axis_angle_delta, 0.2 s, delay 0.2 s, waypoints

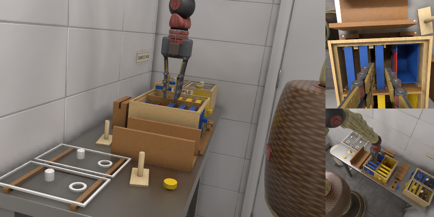R 494 -216 157, 0 0 -100, 99 -11 0, 24. Base. Camera 384 802 349, 13 -96 -24, -98 -15 11

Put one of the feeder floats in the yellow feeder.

position: 0.2 5.1 3.0; rotation: 0.02 0.02 -1.00 11.4
base: 0.1 0.0 0.0
